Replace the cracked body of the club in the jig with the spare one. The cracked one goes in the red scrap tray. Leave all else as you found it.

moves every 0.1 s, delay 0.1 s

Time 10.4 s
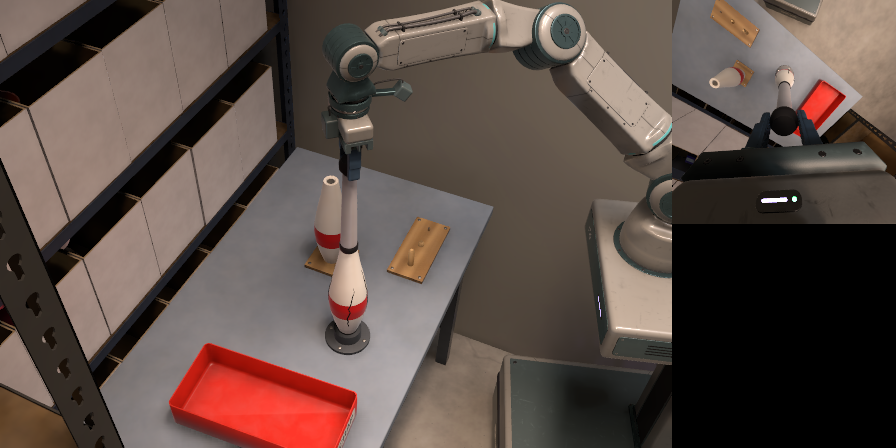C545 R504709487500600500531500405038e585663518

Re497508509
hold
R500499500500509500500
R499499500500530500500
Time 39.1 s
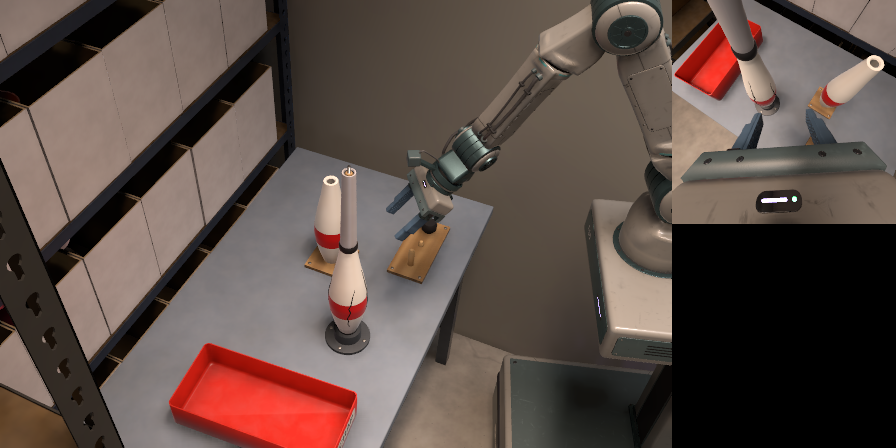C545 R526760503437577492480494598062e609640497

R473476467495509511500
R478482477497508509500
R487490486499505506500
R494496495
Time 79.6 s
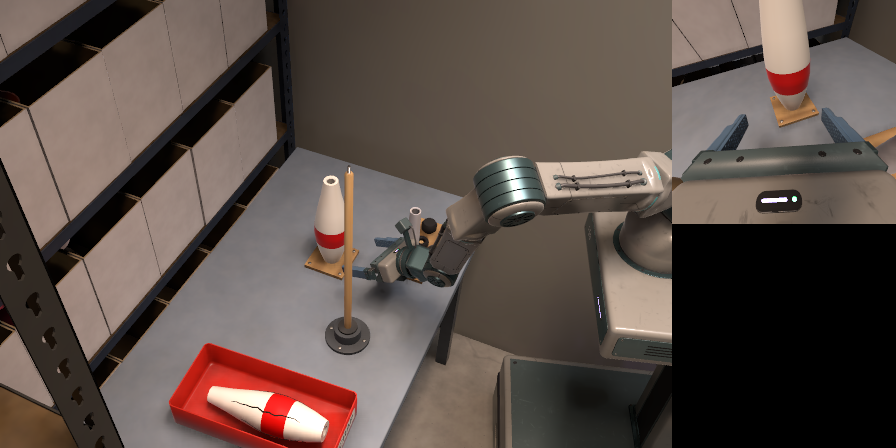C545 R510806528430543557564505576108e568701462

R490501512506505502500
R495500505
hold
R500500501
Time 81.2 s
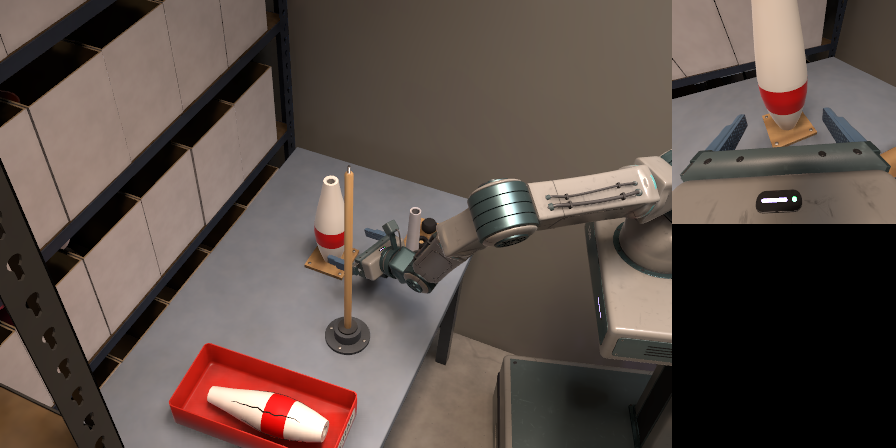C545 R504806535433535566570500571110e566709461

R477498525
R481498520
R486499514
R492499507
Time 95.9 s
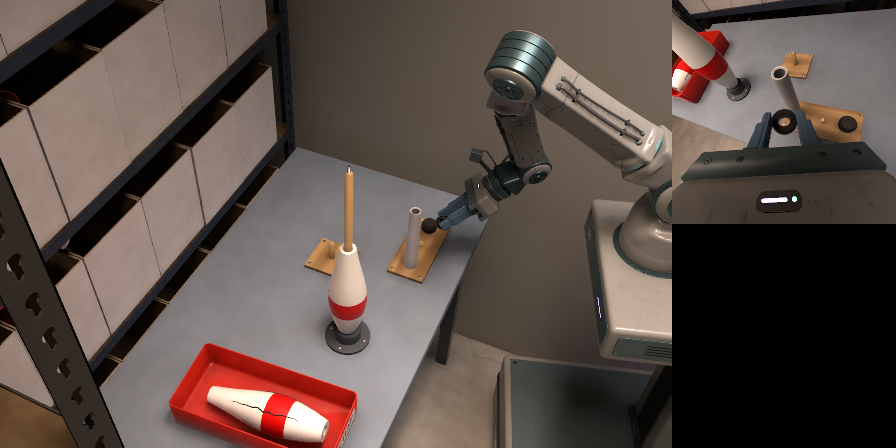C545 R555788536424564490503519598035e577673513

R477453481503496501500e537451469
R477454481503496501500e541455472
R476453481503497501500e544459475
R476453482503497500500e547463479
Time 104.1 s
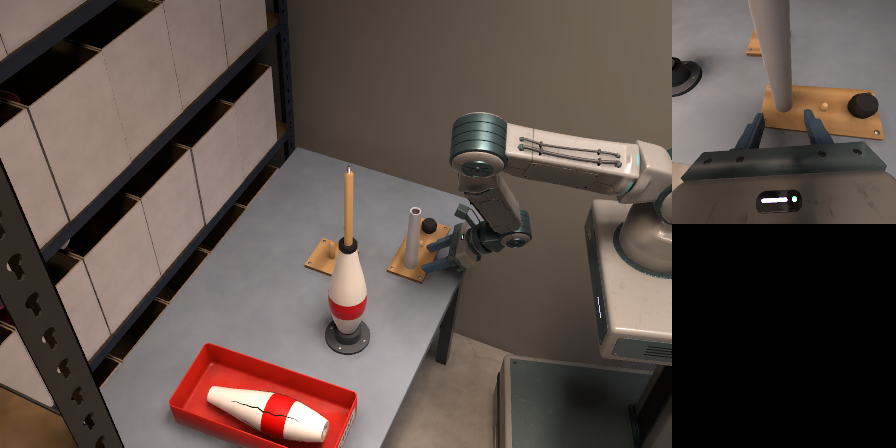C545 R550821536426564519524500597057e562705500

R477500506
R478500506
R483499504
R488499503
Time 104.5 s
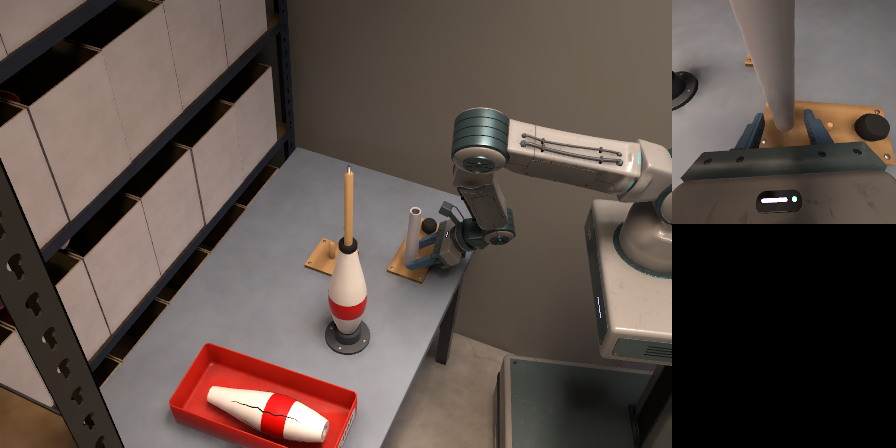C545 R541821539425564519524500597057e562703500

R494500502
hold
R500500500
R500500500500500500460
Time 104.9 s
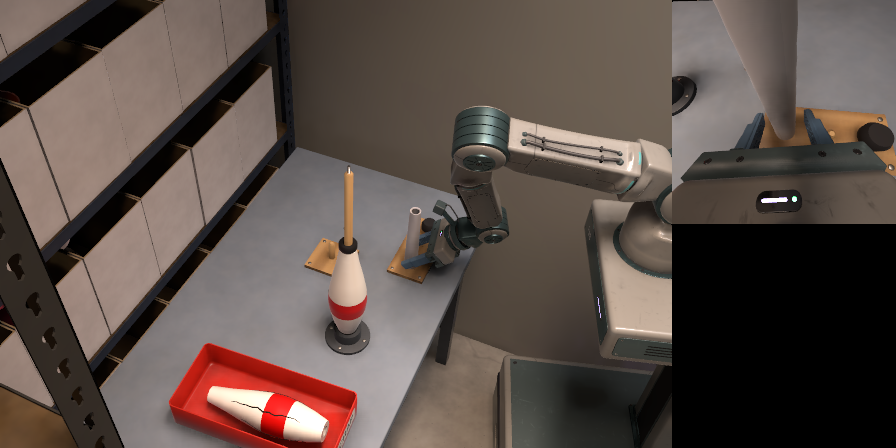C545 R539821539426564519524500597057e563702500

R500500500500500500460
R500500500500500500460
R500500500500500500490
R500499500500500500490
R500499500500500500490
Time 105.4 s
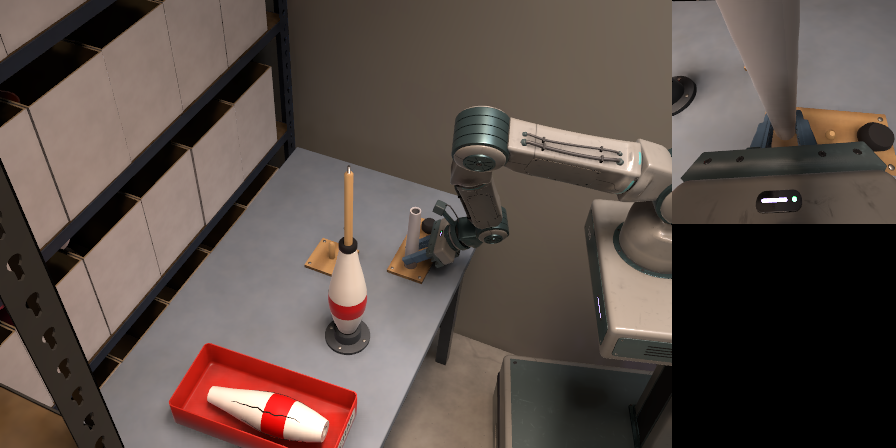C545 R539821539426564519524500597029e563702500

hold
hold
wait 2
R500491500
R500480500e504480494
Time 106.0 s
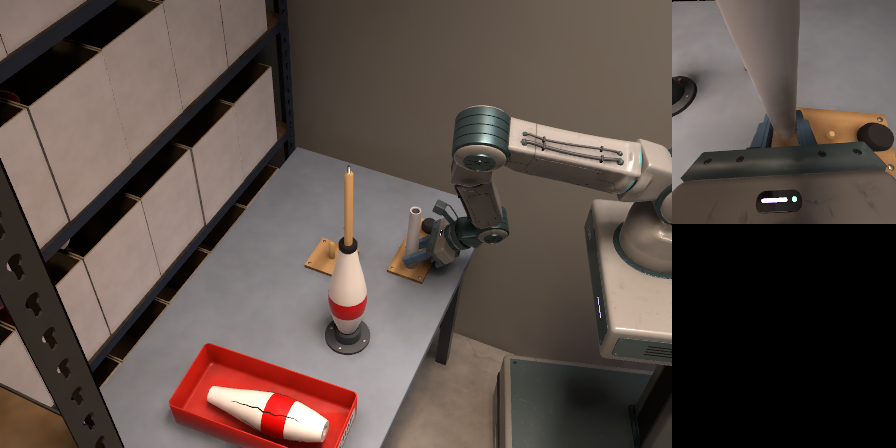C545 R539820539426564519524500597029e563702500

R500468500
R500459499
R497452499
R494448496
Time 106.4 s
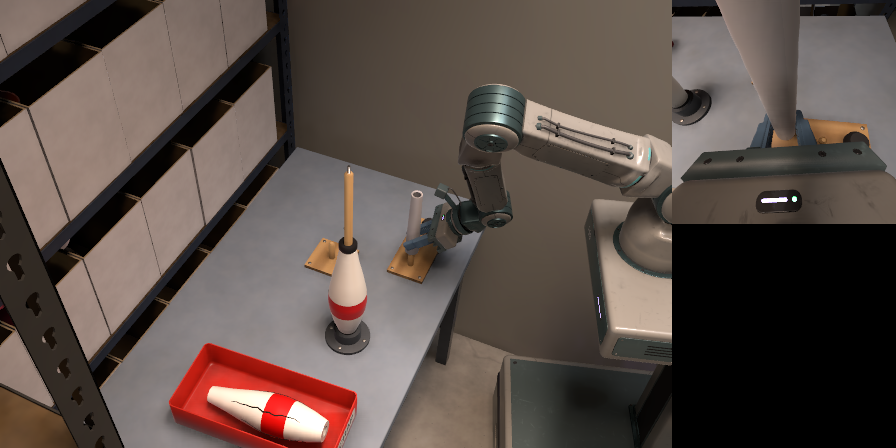C545 R539806539426564519524500597029e566689498

R489447493
R485448491e534448485
R483449490e537451484
R483448490e540454488
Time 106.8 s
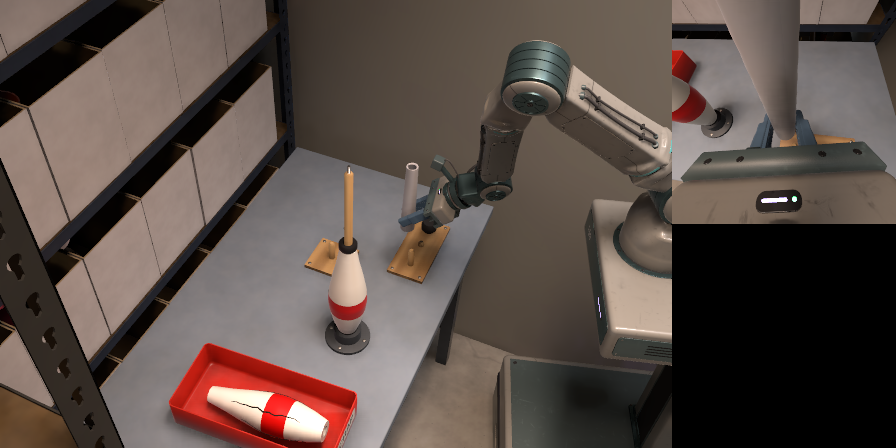C545 R534784536426564519524500597029e578667494

R483448489500499500500e542457491
R483448489e542462493
R483449488
R484449486
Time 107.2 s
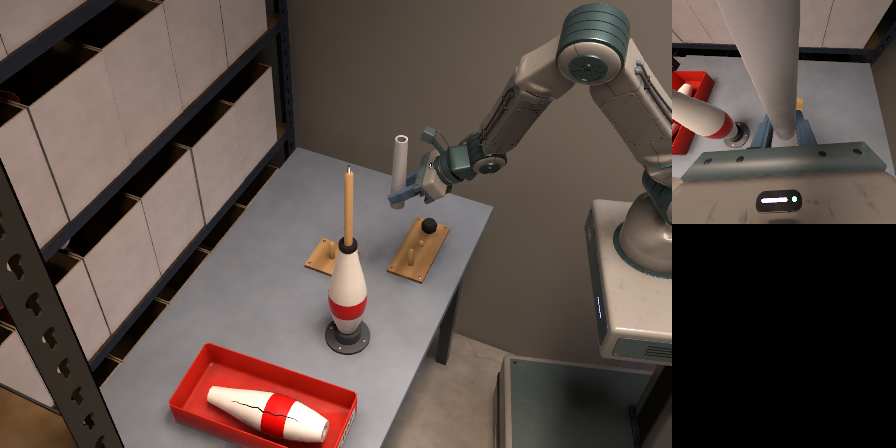C545 R527762531425564518523500597029e596648490

R485449484500499500500
R485449483
R486450482500499500500
R486450480
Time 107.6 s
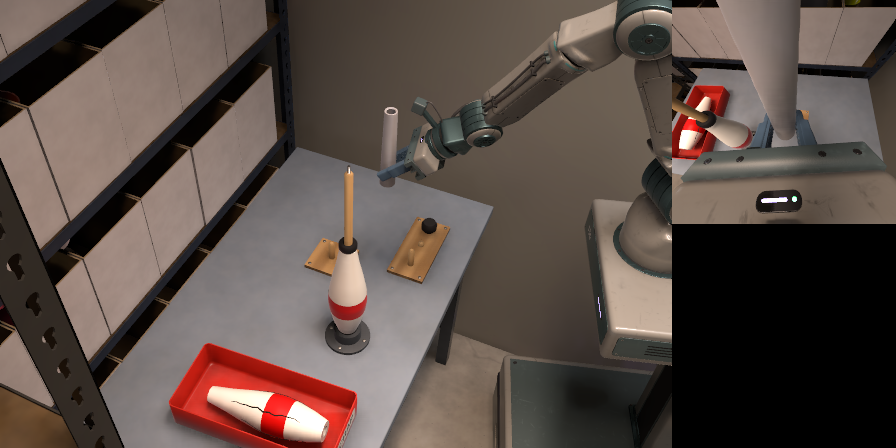C545 R520740524425564517523500597029e614637489

R487450478500499500500
R488451477500499500500
R489452476
R489453475500499500500
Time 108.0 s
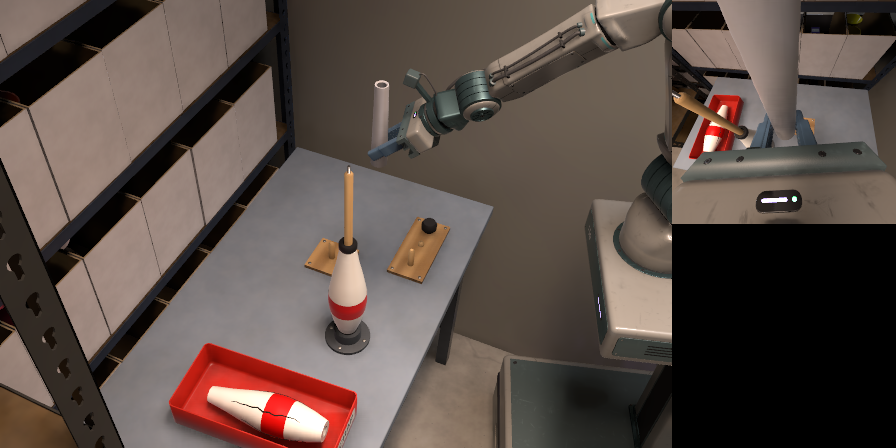C545 R515719515425565516521500598029e628631490

R489453472
R489455470500498501500
R485462465
R480471463500498500500
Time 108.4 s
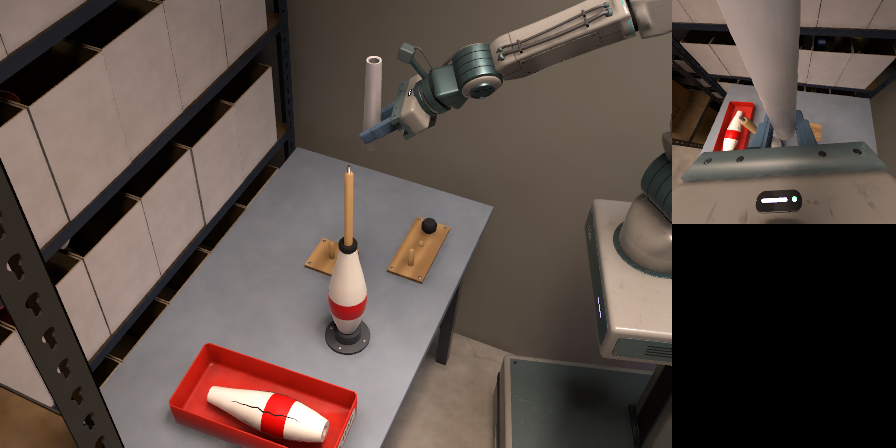C545 R511700503425564515519500598029e636629490

R478484464
R480495471500499500500
R488499482
R494500492
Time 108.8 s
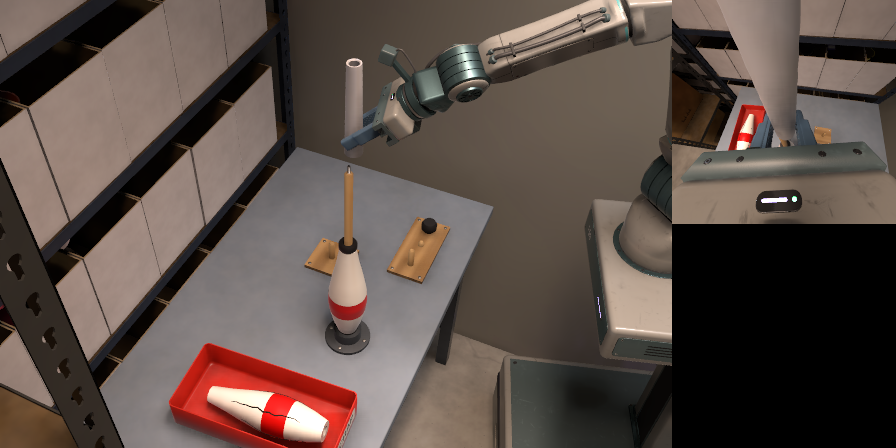C545 R502694489425565514518500598029e631631486

hold
R500500500
hold
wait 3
R499508500
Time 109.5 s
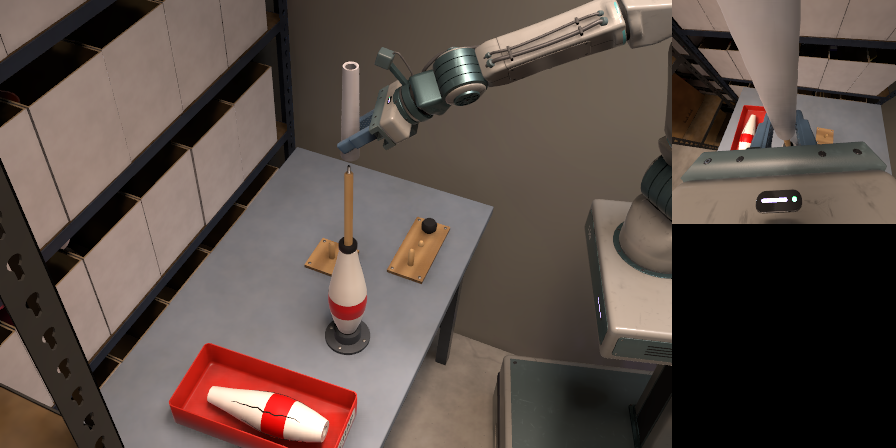C545 R502694488425564513517500598029e630631485

R498516499500499500500
R498521499e493503500
R500520500
R501520501
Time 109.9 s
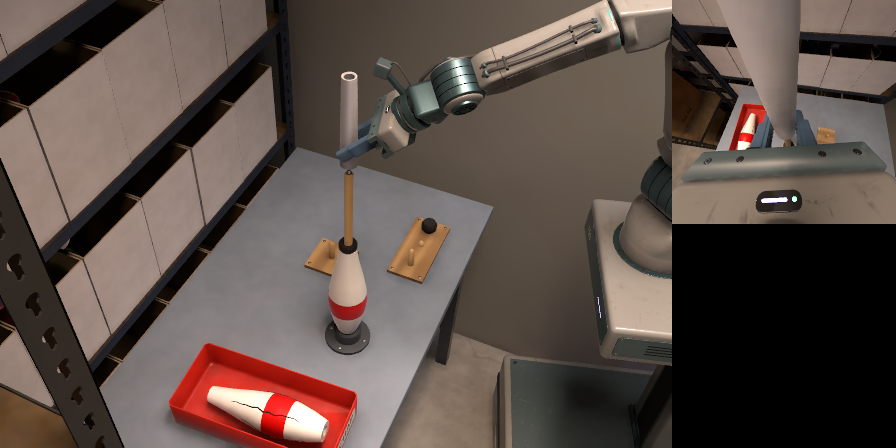C545 R501700487425564513517500599029e628632484

R500521499
R500528500
R500535500
R500542500
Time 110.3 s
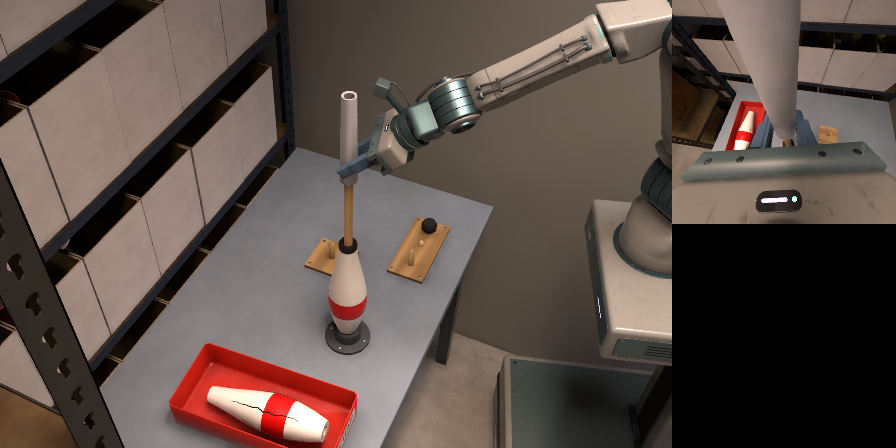C545 R501710488425565513517500599029e625633482

R500546500
R501548500
R501547500
R501544500
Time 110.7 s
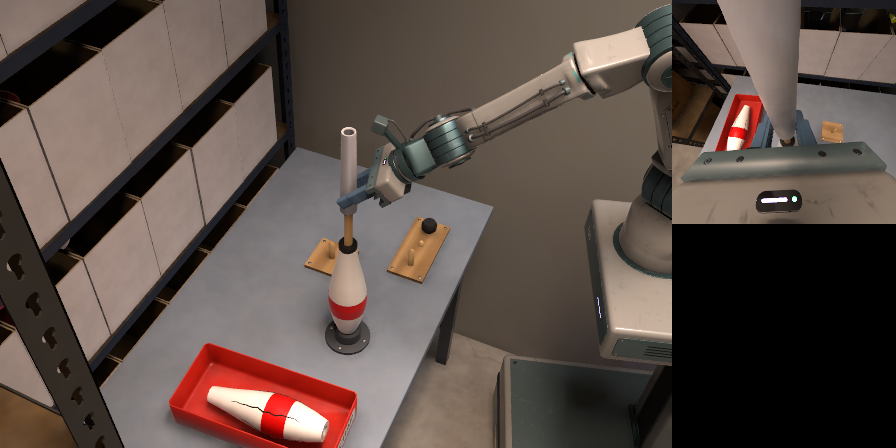C545 R501729488425565512516500599029e616639469

R500540500
R501531501
R500521501
R501511501
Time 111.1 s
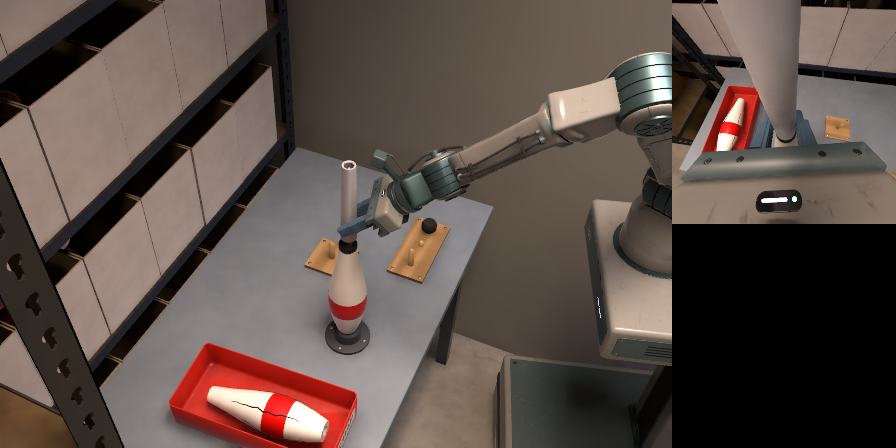C545 R501745488425565513517500599029e607649457

hold
R501500500
hold
R500500500500500500524
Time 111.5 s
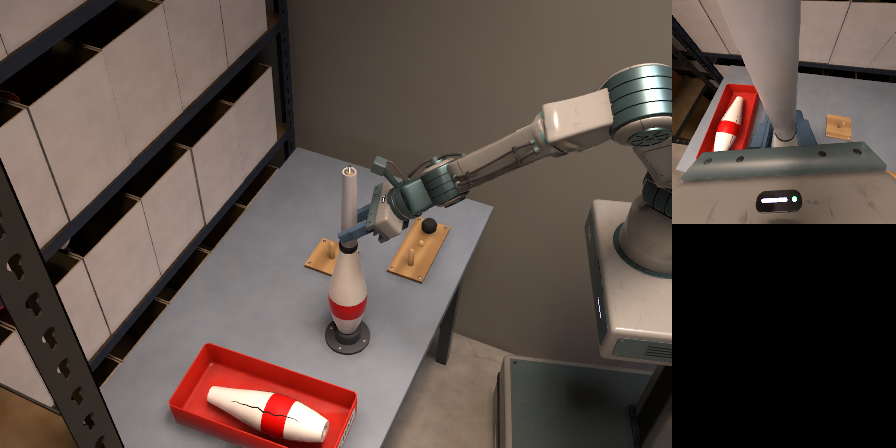C545 R502748488425564513517500599029e606651455

hold
hold
hold
R502500500
R511500498
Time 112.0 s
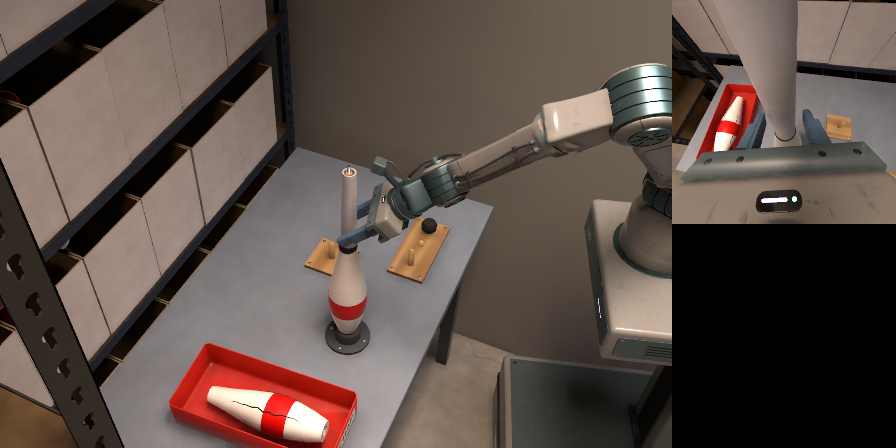C545 R502748488425564513517500599053e606651455

R522500497
R532504504503499497500e516495490
R536510515507498492500
R531515527510497489500
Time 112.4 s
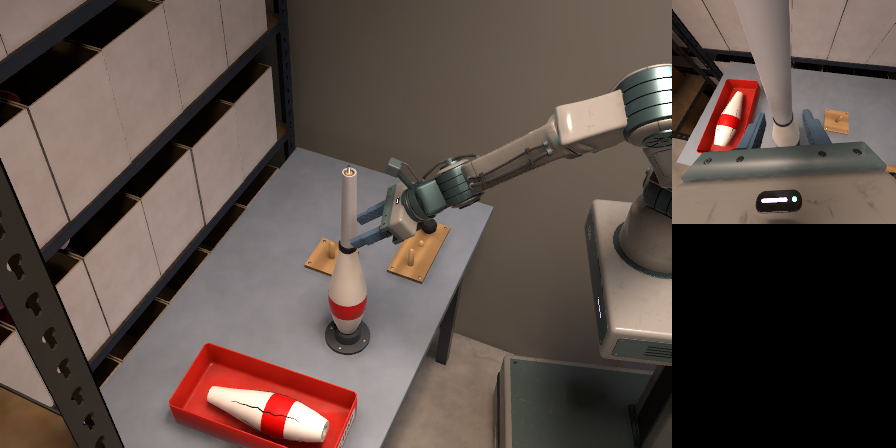C545 R510749488426565513516498599053e610650452

R523518535511496486500
R519520539511495485500
R519520540510494484503
R521522539508493483500
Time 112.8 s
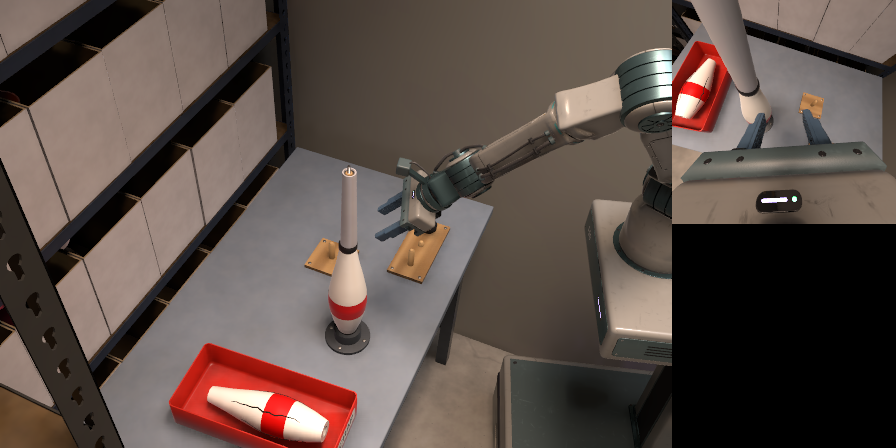C545 R521756501438575520508481598053e609647459

R520522539507493484500
R518521536505494486500
R516520529503494488500
R515518528503494488500
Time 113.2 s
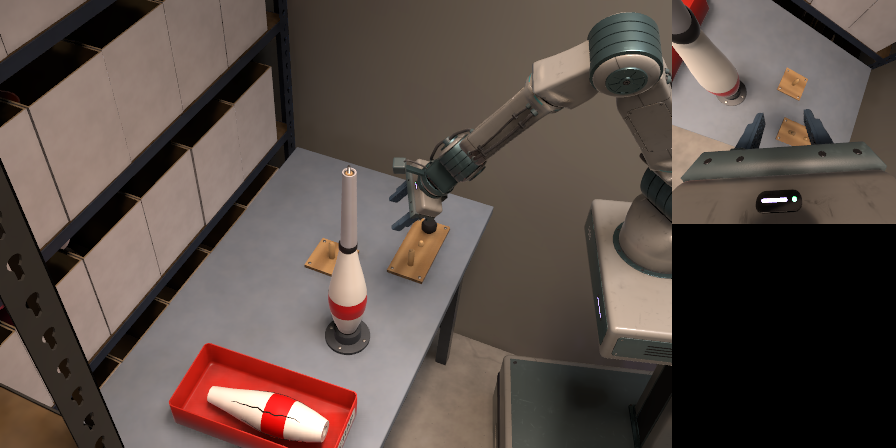C545 R529765517454585524493470595056e603645480

R516521530502493488500
R517523532501492487500e495508559
R519527534499491486500
R521531537498490486500
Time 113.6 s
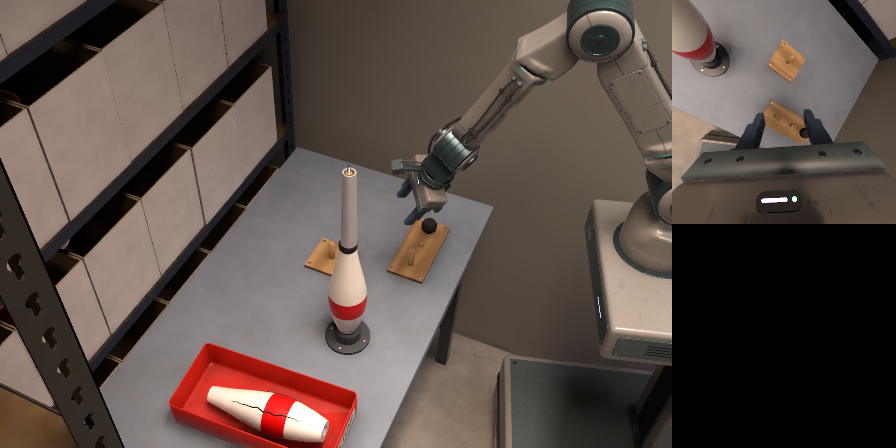C545 R535774530467592523477469592056e600646504

R522534540497490486503
R522535539496489486500
R521536538495489488500
R521537538494488489500
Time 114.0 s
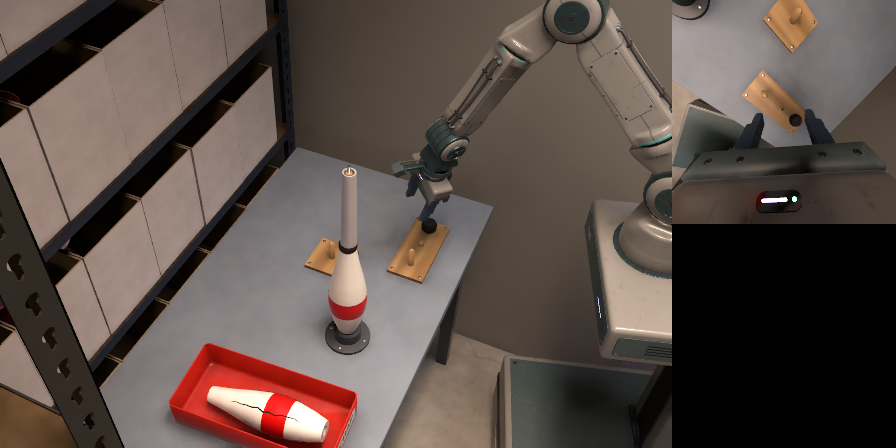C545 R544788546484597516458479588059e599656531

R520537537493488490500
R520538535492489491500
R516538528493491494500
R510536518496494497500e504536528
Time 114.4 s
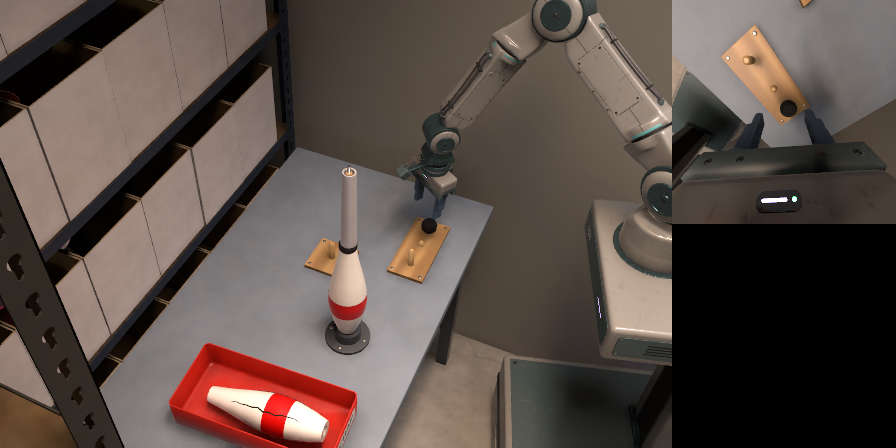C545 R552804561497600504442495581059e603672555

R504527508498497498500
R502515503
R500505500
hold
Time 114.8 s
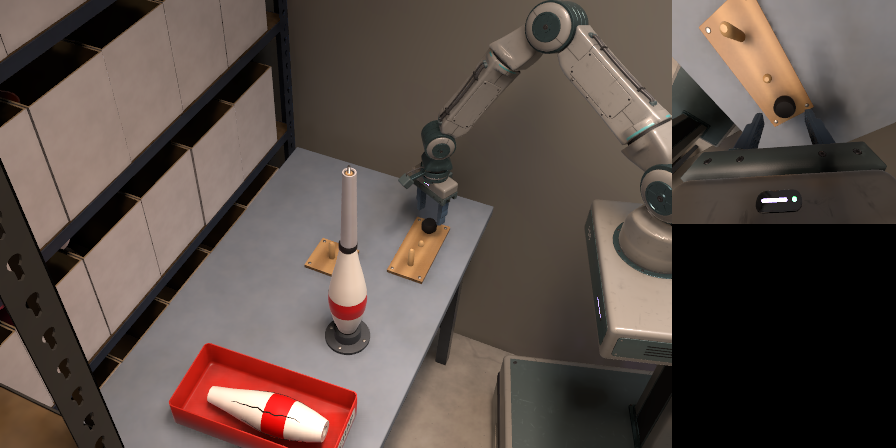C545 R555815567501600500437501578059e604684563

R500501500
hold
R500500501
hold
